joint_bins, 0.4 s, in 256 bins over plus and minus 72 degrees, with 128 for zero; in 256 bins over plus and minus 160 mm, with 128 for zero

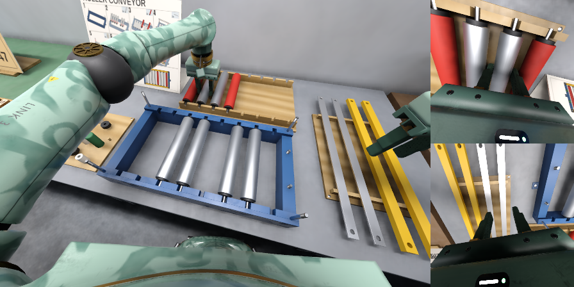R joints 149 81 -113 135 153 -125 98, 364 -335 156, -1 0 -100, 0 100 0, 43. L joints 105 0 -96 34 125 -100 55, 691 69 30, 5 -1 -100, 19 98 0, 38. Torso joints 193. Base. Head 3 57. Camera 204 3 403, 54 3 -84, 5 -100 0

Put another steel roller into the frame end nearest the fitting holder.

128 128 128 128 128 128 128 101 129 128 128 129 128 127 129 0 128 128 128 128 128 128
